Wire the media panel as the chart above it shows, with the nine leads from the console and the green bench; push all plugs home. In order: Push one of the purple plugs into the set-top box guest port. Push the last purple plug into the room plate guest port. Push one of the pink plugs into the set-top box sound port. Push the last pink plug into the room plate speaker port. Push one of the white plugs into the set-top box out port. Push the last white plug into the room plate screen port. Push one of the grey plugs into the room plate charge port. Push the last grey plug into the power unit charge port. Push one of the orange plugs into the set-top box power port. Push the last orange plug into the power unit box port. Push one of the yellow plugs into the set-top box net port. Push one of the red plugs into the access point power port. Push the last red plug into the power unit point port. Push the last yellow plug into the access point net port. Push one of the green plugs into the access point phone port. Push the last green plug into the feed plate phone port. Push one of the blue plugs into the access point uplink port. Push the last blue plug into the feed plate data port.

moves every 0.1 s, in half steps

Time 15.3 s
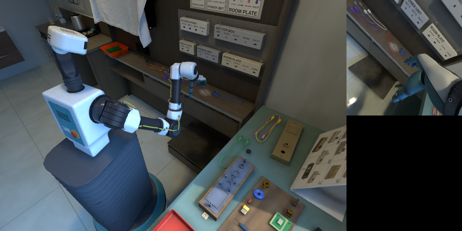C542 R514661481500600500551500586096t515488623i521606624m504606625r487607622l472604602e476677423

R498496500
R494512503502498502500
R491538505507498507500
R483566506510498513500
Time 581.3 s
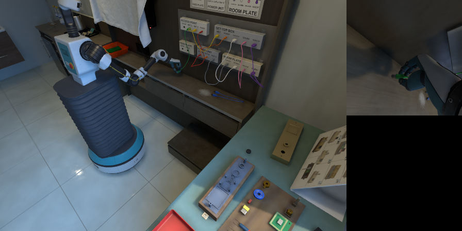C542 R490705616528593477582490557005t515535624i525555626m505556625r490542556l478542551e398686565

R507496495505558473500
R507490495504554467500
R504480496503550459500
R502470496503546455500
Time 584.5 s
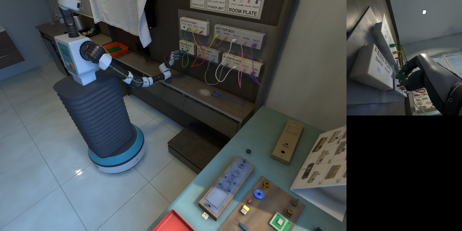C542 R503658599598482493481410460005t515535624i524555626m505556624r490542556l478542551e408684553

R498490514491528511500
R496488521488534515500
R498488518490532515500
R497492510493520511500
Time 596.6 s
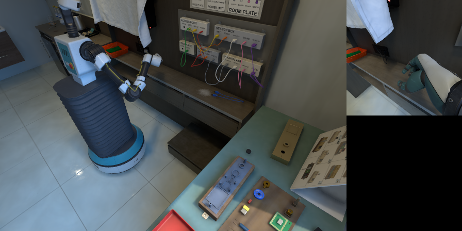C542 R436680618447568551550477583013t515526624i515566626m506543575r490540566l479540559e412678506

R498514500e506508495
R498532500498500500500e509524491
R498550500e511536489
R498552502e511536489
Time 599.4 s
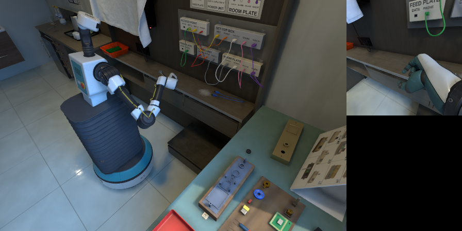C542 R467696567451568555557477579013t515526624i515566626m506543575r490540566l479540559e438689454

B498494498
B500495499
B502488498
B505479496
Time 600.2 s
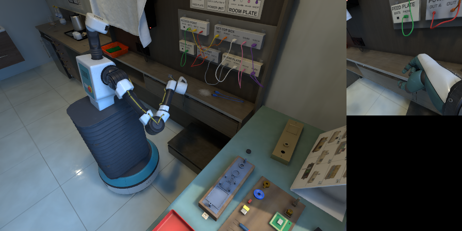C542 R487696551453568557559477577013t515526624i515566626m506543575r490540566l479540559e453688439

B511444491
B511442491
B511441490
B511442490
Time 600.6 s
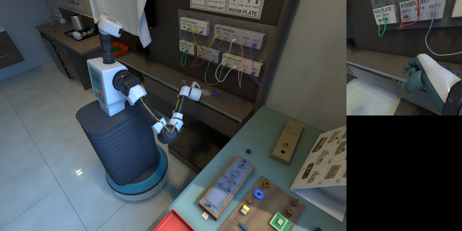C542 R509696532455568558562477575013t515526624i515566626m506543575r490540566l479540559e471688422

B511444491
B510448492
B508454492
B507460493
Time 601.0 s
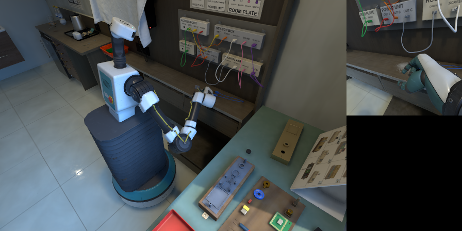C542 R528696515456568559564477574013t515526624i515566626m506543575r490540566l479540559e488689405

B506468495
B505477496
B503487498
hold
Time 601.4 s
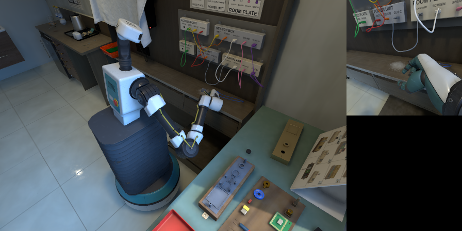C542 R535696509457568560564477573013t515526624i515566626m506543575r490540566l479540559e495689398

hold
hold
hold
hold
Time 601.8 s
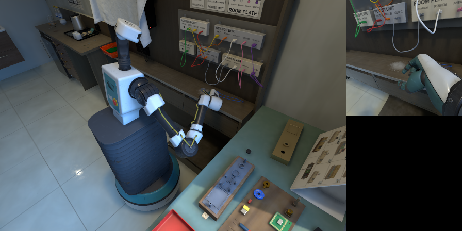C542 R535696509457568559564477573013t515526624i515566626m506543575r490540566l479540559e496689398

hold
hold
hold
R508518513498500502500
R517540526494500505500
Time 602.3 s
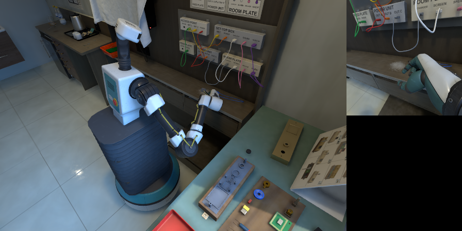C542 R536697510456568559564478573013t515526624i515566626m506543575r490540566l479540559e495691400

R529552543496498504500
R536550552500498500500
R541540560505498493500
R543528561511500487500
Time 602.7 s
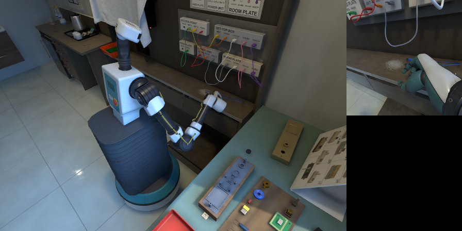C542 R543708520455567559563478574013t515526624i515566626m506543575r490540566l479540559e492705422

R545520559511500487500
R543516556509502489500
R540510550
R537506546
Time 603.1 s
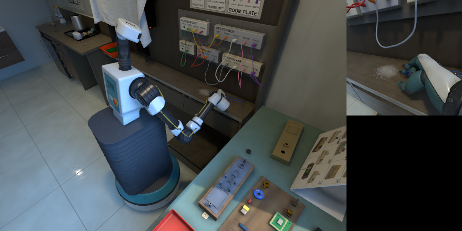C542 R552712532460566563562469572013t515526624i515566626m506543575r490540566l479540559e493707438

R533504539
R523502530
R512500517
hold
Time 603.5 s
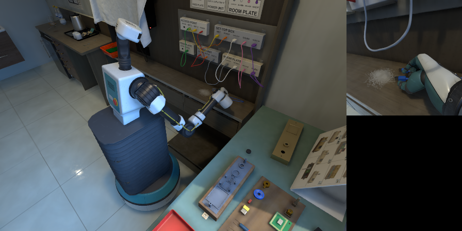C542 R558713538460566563562469572013t515526624i515566626m506543575r490540566l479540559e496705447

hold
hold
hold
R501500506496502502500
R505504509491506505500
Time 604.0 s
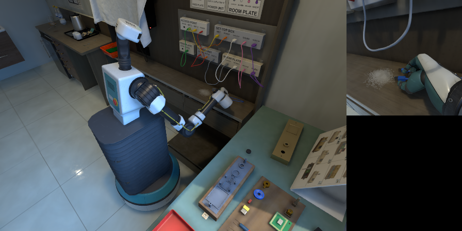C542 R558714538460567563562469572013t515526624i515566626m506543575r490540566l479540559e496705448

R508508513487506508500
R505512511483506508500
R503512510485504510500
R501508506487502510500
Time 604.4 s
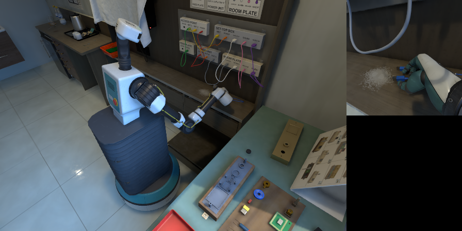C542 R560717540458570557567481572013t515526624i515566626m506543575r490540566l479540559e497704454

hold
R498500500496502502500t499500500
hold
hold
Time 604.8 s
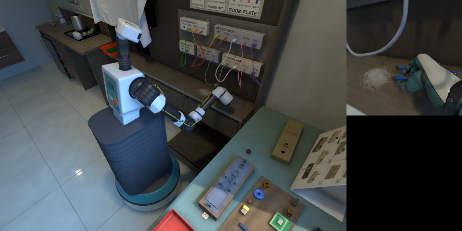C542 R560717540456571555568486572013t516527624i515566626m506543575r490540566l479540559e497703455

R496500502495500494500t498500500
R498500502493500491500
hold
Rt496500500
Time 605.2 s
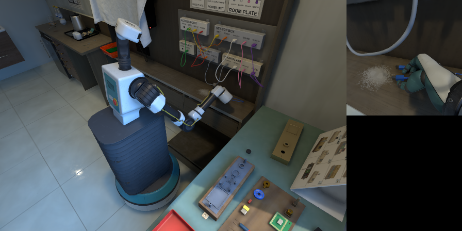C542 R560717541459574553568486572013t517527624i515566626m506543575r490540566l479540559e497703457

Rt496500500
Rt495500500
hold
Rt497505500i501493500
Rt498505500
Rt498506500i501493500
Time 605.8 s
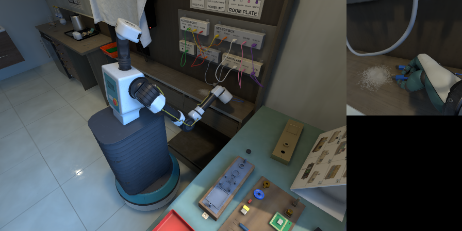C542 R560718541459574553568486572007t517530625i516560626m506543575r490540566l479540559e497703457

Rt498505500i501493500
Rt498505500i501493500
Rt498506499i501493499
Rt498504499i501494498m500500499
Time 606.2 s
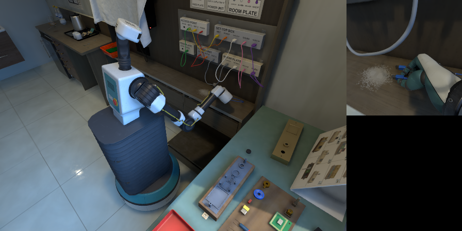C542 R560718541459574553568486572002t518532625i516556627m506543575r490540566l479540559e497703457

Rt498509497i501491496m500500497r500500498l500500499
Rt499513496i502487495r500500497l501500497
Ri502488495m500500497r500500497
R496496498502500496500m500500497r500500497l501501497
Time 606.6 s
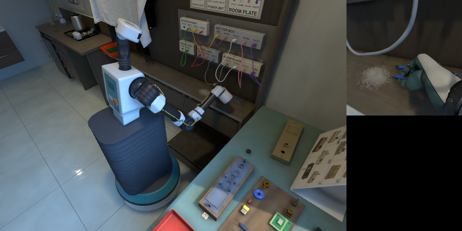C542 R560718541459574553567486572001t518533625i517555626m506543571r490540563l479540557e497703457

R494490497507500491500m500500497r500500497
R489484493513500486500t499510497i501490497m500500497r500500497l500500498
R482476486514500484500t499507498i500494498m500500497r500500497l500500498
R480476480515500486500t499506498i500495498m500500497r500501498l500500498
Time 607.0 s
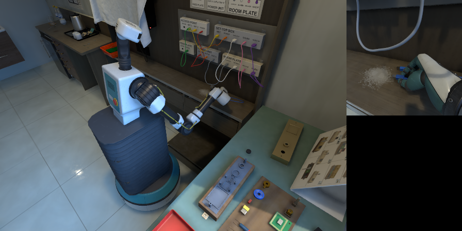C542 R559715539465574558566476571002t517533625i516555626m506543568r490540560l479540554e494706452

R478478480513500488500t500506498m500501498l500501499
R482484486509500493500r499502500
hold
hold
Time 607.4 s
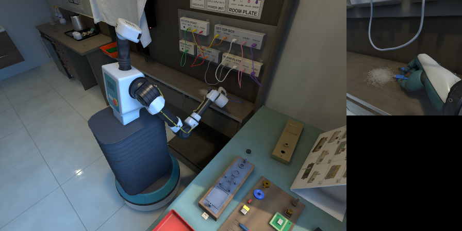C542 R556713536469572563565467569002t516533624i516556626m506544566r490542559l479541553e491708446

hold
hold
R486494487t501507498i501494498m500500501l500499501
R475492473t501508498i501493498l500499500
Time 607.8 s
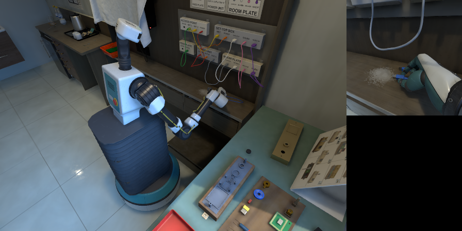C542 R554712535469572563565468569002t517533624i516556626m506544566r490542559l478541554e491708445

R463488458m500500499r500500499l500500499
R458484450498500502500
R454480447493500507500t500508497i501491497
R451474445487500512500t501510497i502490497m500500498r500501498l501501499
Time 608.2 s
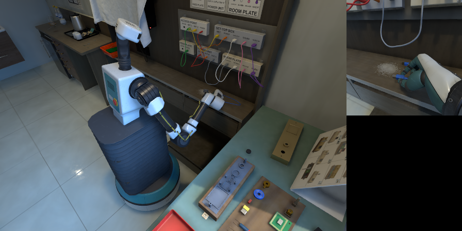C542 R546709525467573560566472570002t517533624i516556626m506545565r490542558l478541553e488709432

R451468445485498514500t501512496i502488496
R451464445485498514500t501514496i502487495l500501499
R456468453489500511500t501515495i502486494m500500499
R464474464495500507500t502517495i503485494
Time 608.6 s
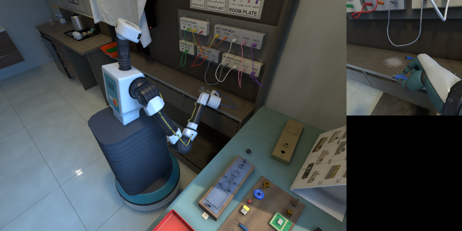C542 R538704515462575554568483572002t517533624i516555626m506545564r490543557l478542551e489704416

R478484480r500500499
Rt501514495i502487495
Rt500509497i500492497l500500499
Rt500507498i500493498l501500500
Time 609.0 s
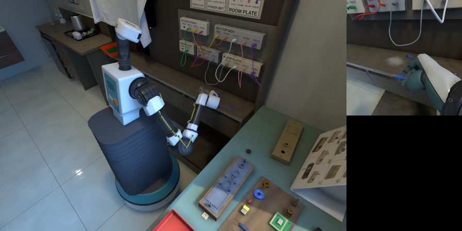C542 R535703512460574554568484572002t517533624i516556626m506545563r490543556l478542551e490701411

R498496500r500500501
Rm500500501l501499501
B499503501
B497511502
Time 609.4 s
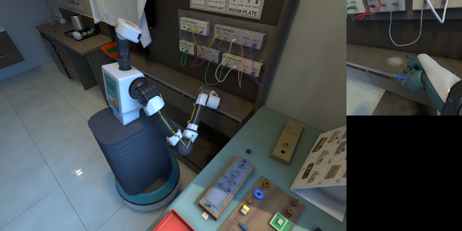C542 R535703512460574554567484572002t517533624i516556626m506545564r490543557l478541552e490701411

B495523504
B492534505
B490543507
B488550509
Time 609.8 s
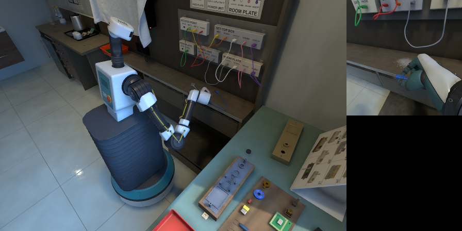C542 R520702525459574553566484573002t517533624i516556626m506545564r490543557l478541552e479701421

B487555510
B486560510
B486560510
B486559510
